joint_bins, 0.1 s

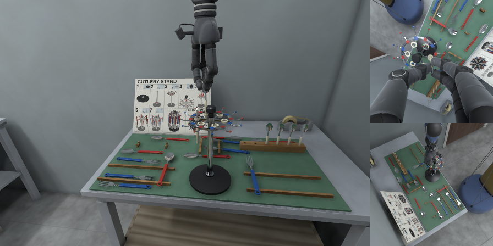R joints 109 48 -120 118 -72 6 133, 652 -288 352, -5 -1 -100, 91 42 -4, 0, tips 0 -8 176, 15 8 178, -15 9 177. Torso joints 895. Base. Camera 76 -320 504, 88 16 -44, 15 -99 -5

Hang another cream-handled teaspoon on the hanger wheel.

127 126 128 129 128 126 115 0 128 128 128 128 128 128 128 128 128 128 128 128 128
